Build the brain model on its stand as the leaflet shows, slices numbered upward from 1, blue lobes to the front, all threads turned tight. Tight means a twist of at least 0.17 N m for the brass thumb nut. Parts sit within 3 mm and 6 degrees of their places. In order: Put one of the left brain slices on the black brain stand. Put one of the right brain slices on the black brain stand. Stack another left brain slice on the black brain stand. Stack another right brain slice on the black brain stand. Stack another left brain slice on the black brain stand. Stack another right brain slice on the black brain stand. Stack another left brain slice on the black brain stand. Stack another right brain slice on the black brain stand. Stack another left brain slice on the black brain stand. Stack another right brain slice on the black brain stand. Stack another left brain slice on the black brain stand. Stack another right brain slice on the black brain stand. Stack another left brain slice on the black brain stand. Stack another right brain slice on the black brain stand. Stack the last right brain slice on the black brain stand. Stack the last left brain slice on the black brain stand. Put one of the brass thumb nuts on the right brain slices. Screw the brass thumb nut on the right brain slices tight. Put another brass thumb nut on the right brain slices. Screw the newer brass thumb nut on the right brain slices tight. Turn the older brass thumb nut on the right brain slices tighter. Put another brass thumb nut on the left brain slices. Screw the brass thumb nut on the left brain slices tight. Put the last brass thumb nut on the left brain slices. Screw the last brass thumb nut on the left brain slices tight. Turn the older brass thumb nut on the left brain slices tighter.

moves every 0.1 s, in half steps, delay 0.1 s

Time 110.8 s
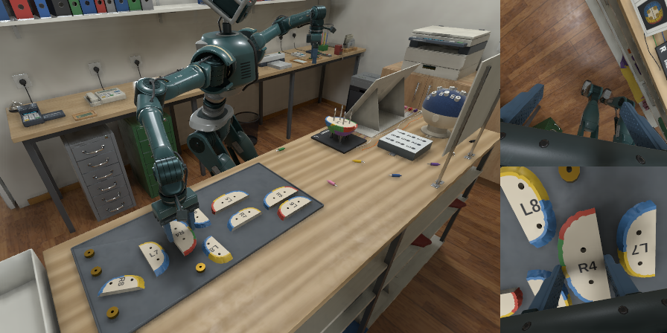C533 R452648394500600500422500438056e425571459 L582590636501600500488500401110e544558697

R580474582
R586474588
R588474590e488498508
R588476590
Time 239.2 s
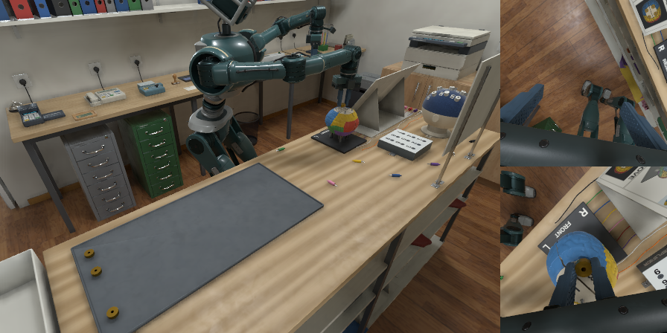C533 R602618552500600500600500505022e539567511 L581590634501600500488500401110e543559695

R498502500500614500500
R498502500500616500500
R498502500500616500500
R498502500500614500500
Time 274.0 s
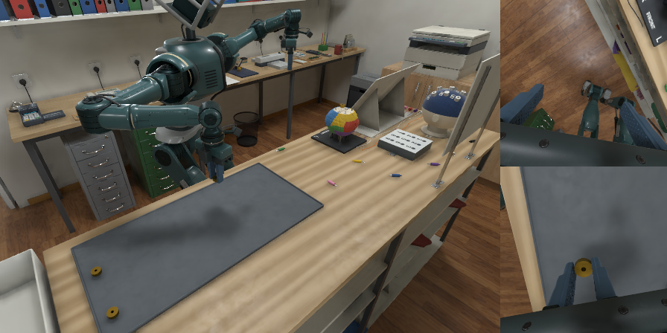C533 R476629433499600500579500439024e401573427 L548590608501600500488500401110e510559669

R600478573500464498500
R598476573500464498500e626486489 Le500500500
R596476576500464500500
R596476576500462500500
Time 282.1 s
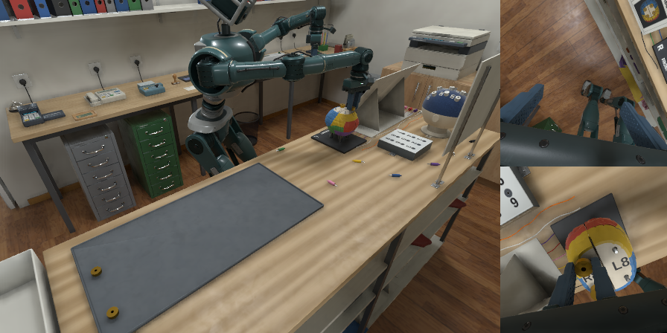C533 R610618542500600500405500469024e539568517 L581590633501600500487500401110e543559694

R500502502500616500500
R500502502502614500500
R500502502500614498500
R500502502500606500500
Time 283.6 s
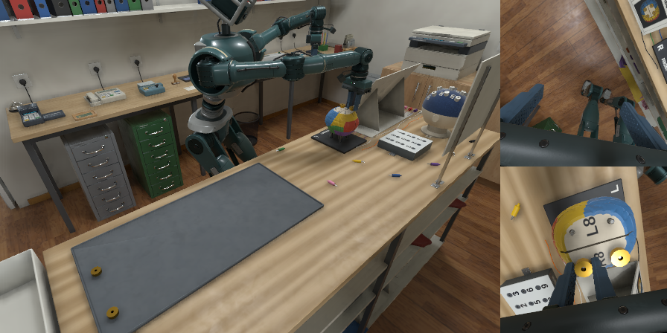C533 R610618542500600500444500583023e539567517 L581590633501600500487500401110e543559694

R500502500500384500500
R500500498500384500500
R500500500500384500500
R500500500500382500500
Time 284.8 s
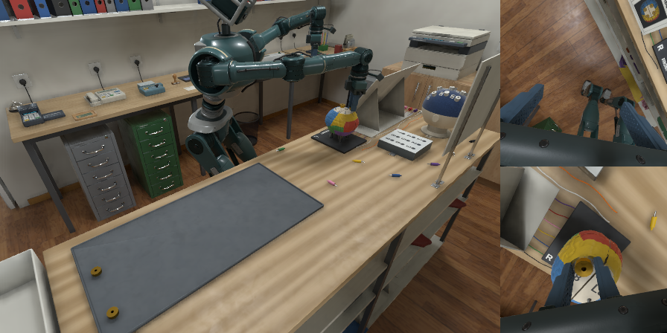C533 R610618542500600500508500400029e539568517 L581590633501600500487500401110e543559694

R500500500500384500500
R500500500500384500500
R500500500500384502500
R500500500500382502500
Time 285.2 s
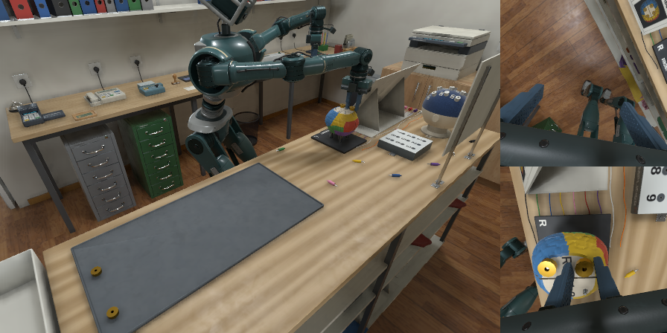C533 R610618542500600500583500444029e539568516 L581590633501600500487500401110e543559694

R500500502500382500500
R500500500500384500500
R500500498500384502500
R500500500500384502500
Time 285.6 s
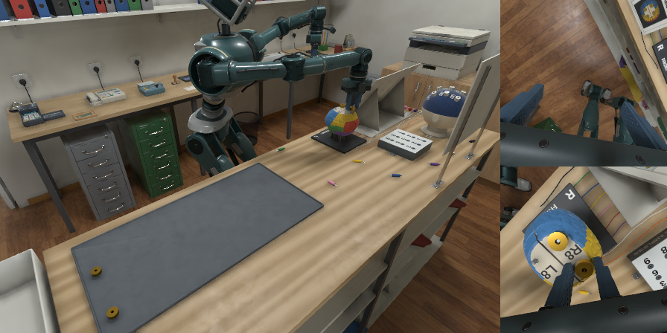C533 R610618542500600500596500530029e539568516 L581590633501600500487500401110e543559694

R500500500500384500500
R500500500500382500500
R500500500500382500500
R500502500500392500500
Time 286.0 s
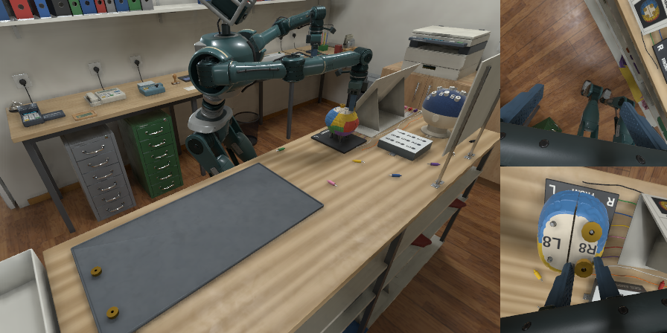C533 R610618542500600500537500593029e539568516 L581590633501600500487500401110e543559694

R500500500500434500500
R500500500500478500500
R500500500500496500500
hold
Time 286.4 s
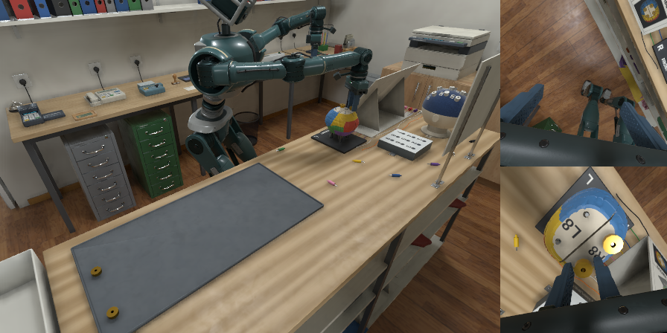C533 R610618542501600500485500599029e539568515 L581590633501600500487500401110e543559694

hold
R500500500500550500483
R500500500500600500500
R500500500500616500500
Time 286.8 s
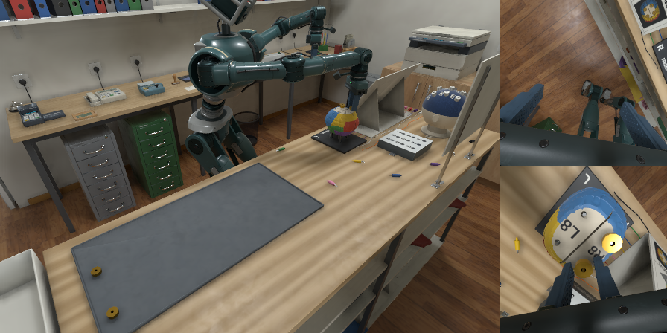C533 R610619542500600500500500600026e539568515 L581590633501600500487500401110e543559694

R500500500500616500500
R500500500500616500500
R500500500500618500500
R500500500500618500500
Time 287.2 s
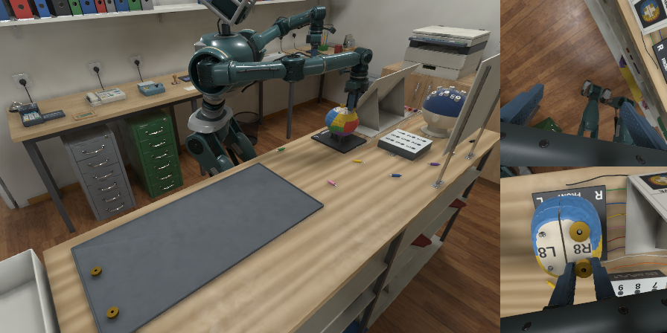C533 R610619542500600500578500563023e539568516 L581590633501600500487500401110e543559694

R500500500500616500500
R500500500500616500500
R498500500500616500500
R498500500500616498500
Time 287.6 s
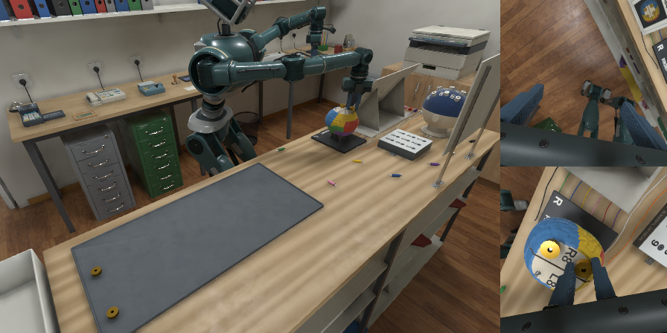C533 R610619542500600500598500478023e539568517 L581590633501600500487500401110e543559694

R498500500500618500500
R498500500500616500500
R498500500500616500500
R498500500500616500500
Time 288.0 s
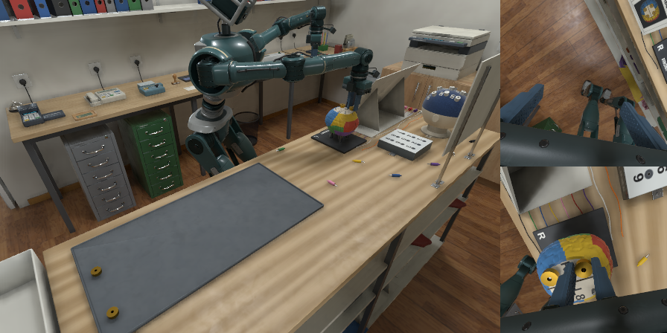C533 R610619542500600500544500410023e539568516 L581590633501600500487500401110e543559694

R498500500500616500500
R498500502500618500500
R498500502500618500500
R498500502500616500500
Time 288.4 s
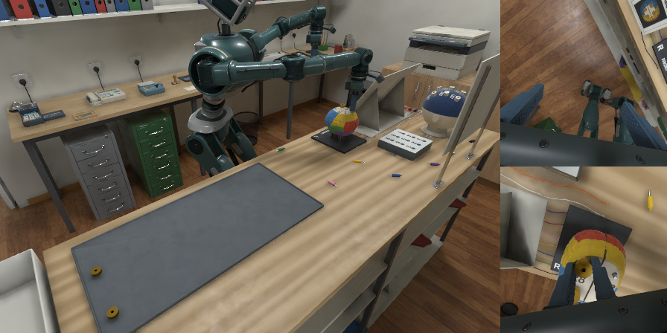C533 R610619542500600500457500410023e539568516 L581590633501600500487500401110e543559694

R498500502500616500500
R498500502500616500500
R498500502500616500500
R498500502500616498500
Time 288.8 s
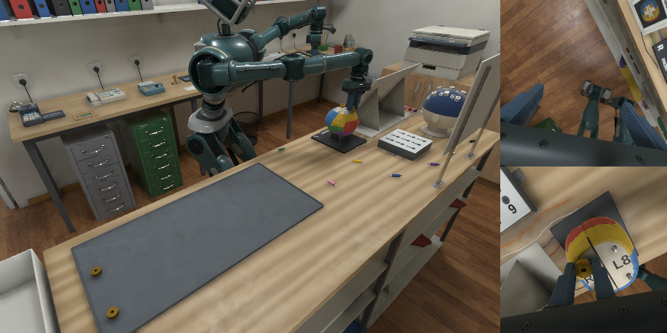C533 R610619542500600500403500477023e539568516 L581590633501600500487500401110e543559694

R498500502500616498500
R500500502502616500500
R500500502500608500500
R500500502500566500500
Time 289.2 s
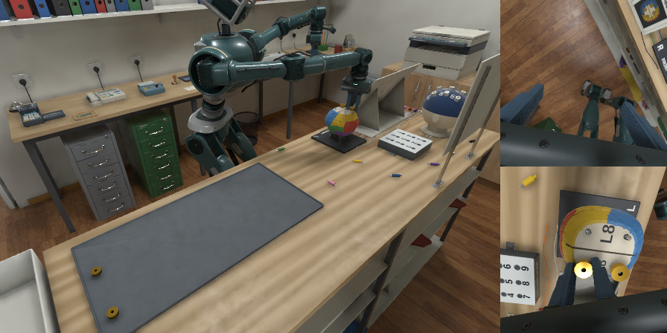C533 R610619542500600500421500561023e539568516 L581590633501600500487500401110e543559694

R500500502500524500500
hold
hold
R500500502500450500510
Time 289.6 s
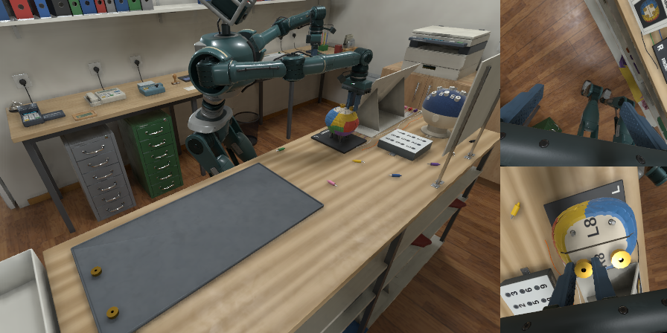C533 R610619542500600500443500582023e539567516 L581590633501600500487500401110e543559694

R500500502500400500506
R500500500500384500500
R500500498500382500500
R500500498500382500500
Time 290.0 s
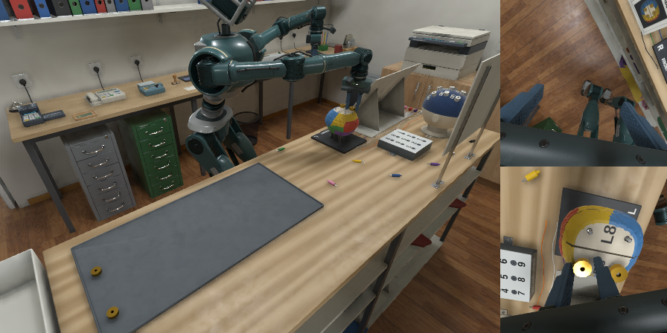C533 R610619542500600500407500535029e539568516 L581590633501600500487500401110e543559694

R500500500500384500500
R500500500500384500500
R500500500500384500500
R500500500500384500500
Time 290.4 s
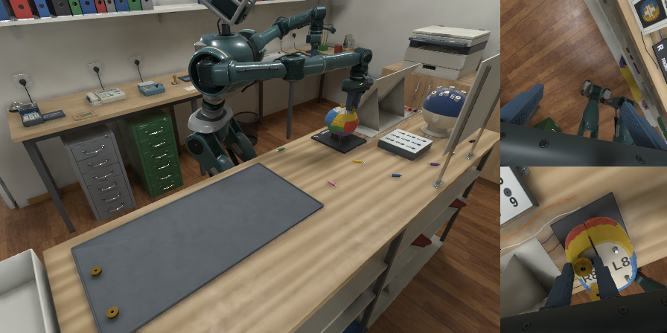C533 R610619542500600500414500449029e539568516 L581590633501600500487500401110e543559694

R500500500500384500500
R500500500500382500500
R500500500500382500500
R500500500500384500500
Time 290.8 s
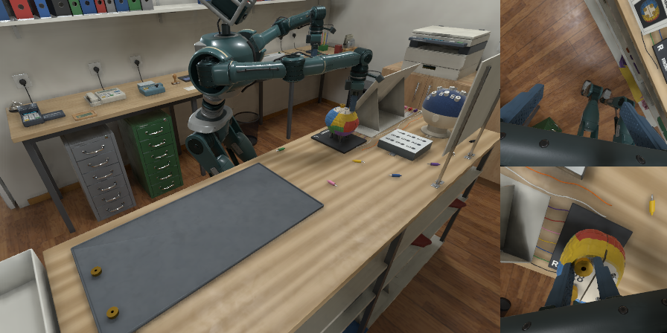C533 R609619542500600501486501401029e539568516 L581590633501600500487500401110e543559694

R500500500500384500500
R500500500500384500500
R500502500500384500500
R500502500498382500500
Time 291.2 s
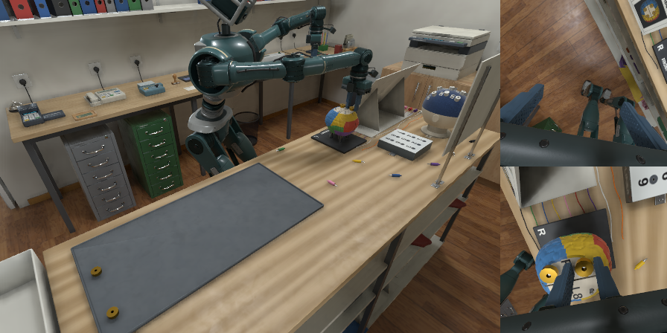C533 R609619542500600500569500427029e539568516 L581590633501600500487500401110e543559694

R502500500498382500500
R502498500500384502500
R500500500500384502500
R500500500500384500500
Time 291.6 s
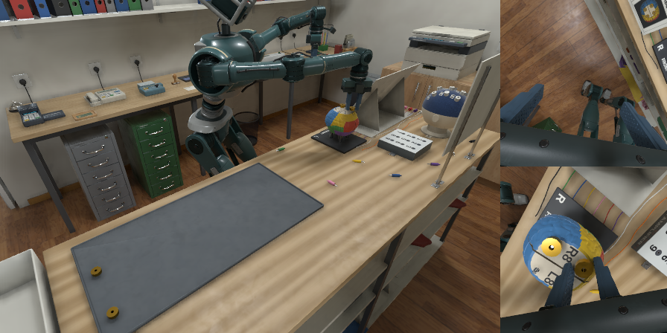C533 R610619542500600500600500509029e539568517 L581590633501600500487500401110e543559694

R500500500500384500500
R500500500500382500500
R500500500500382500500
R500500500500384502500
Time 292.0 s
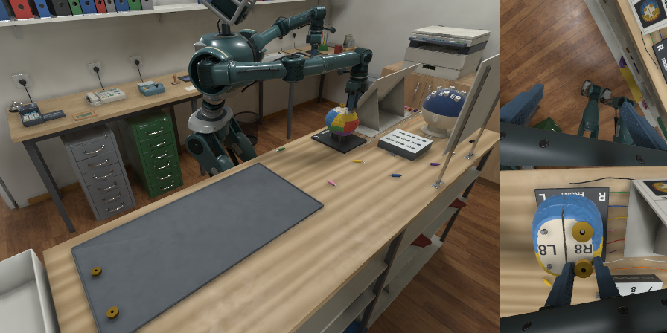C533 R610619542500600500555500583029e539568516 L581590633501600500487500401110e543559694

R500500500500392502500
R500500500500434500500
R500500498500478500500
R500500500500496500500
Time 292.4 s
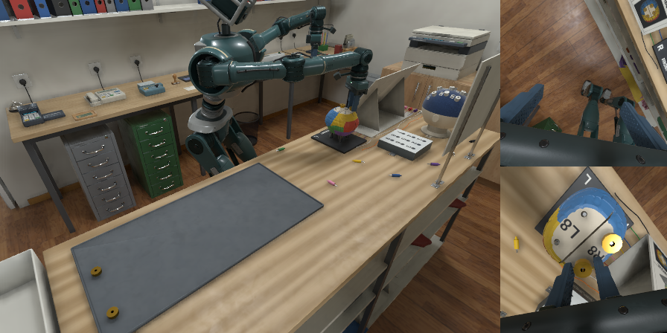C533 R610619542500600500486500599029e539568516 L581590633501600500487500401110e543559694

hold
R500500500500508500484
R500500500500550500500
R500500500500594500500
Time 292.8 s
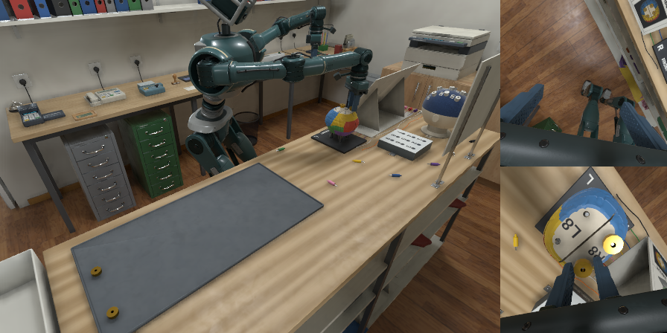C533 R610619542500600500486500599024e539568516 L581590633501600500487500401110e543559694

R500500500500614500500
R500500500500618500500
R500500500500618500500
R500500500500616500500
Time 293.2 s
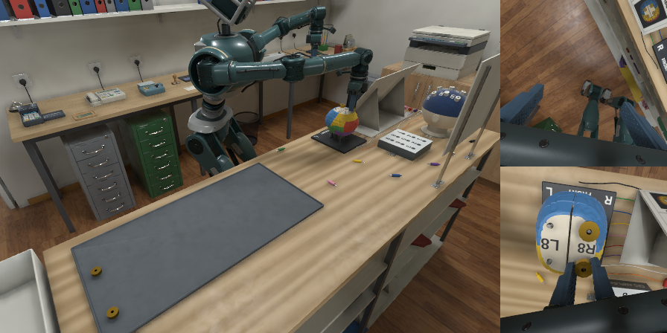C533 R610619542500600500562500579022e539568516 L581590633501600500487500401110e543559694

R500500500500616500500
R500500500498618500500
R498500500498618500500
R498500500500616500500
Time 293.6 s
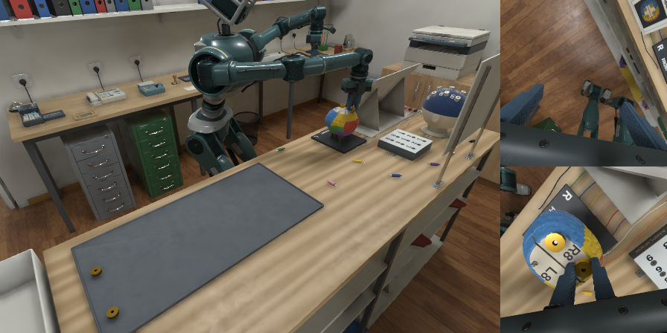C533 R610619542500600500600500501022e539568517 L581590633501600500487500401110e543559694

R498500500500616500500
R498502500500616498500
R498502500500618498500
R498502500500618500500
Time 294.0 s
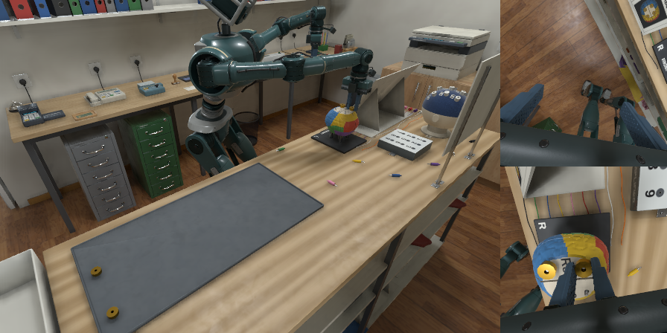C533 R610619542500600500564500423022e539568516 L581590633501600500487500401110e543559694

R498502502500616502500
R498502502500616500500
R498502502500616500500
R498502500500616500500
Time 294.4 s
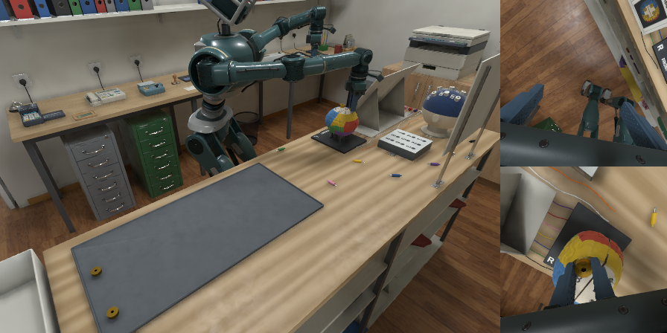C533 R610619542500600500479500402022e539568516 L581590633501600500487500401110e543559694

R498502502500616500500
R498502502500618500500
R498502502500618500500
R498502502500616500500
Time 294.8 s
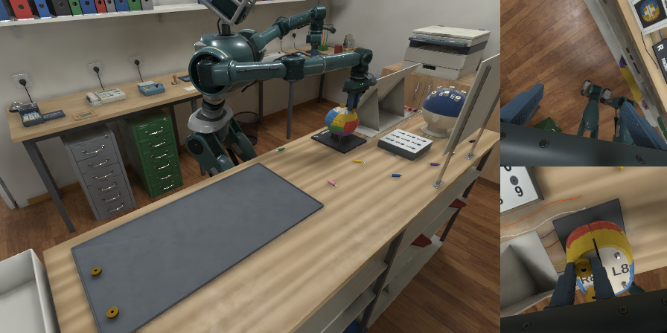C533 R610619542500600500411500455022e539568516 L581590633501600500487500401110e543559694

R498502502500616500500
R498502502500616498500
R498502502500616498500
R498502502500608500500
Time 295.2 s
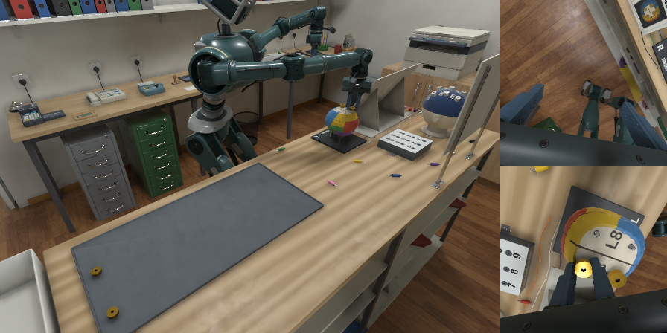C533 R610619542500600500409500542022e539568516 L581590633501600500487500401110e543559694

R500502502500568500500
hold
hold
R498502502500500500500
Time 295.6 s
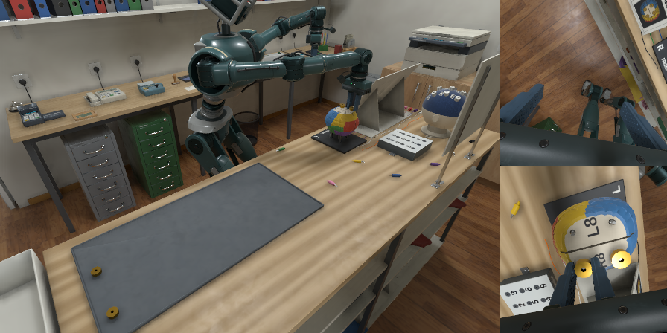C533 R610619542500600500442500582022e539568517 L581590633501600500487500401110e543559694

hold
hold
R500500500500500500500
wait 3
R500500500500450500510
